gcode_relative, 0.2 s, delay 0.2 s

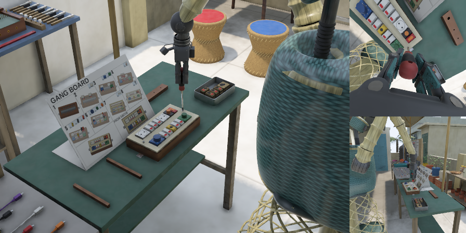R 587 -182 1015, 0 1 -100, 43 -90 -1, 30. Base. Camera -110 1146 1905, 39 -71 -59, -88 -47 -2

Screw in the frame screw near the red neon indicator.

G91 G1 X1.5 Y2.1 Z6.6 A0.2 B0.0 C4.9 S0.0
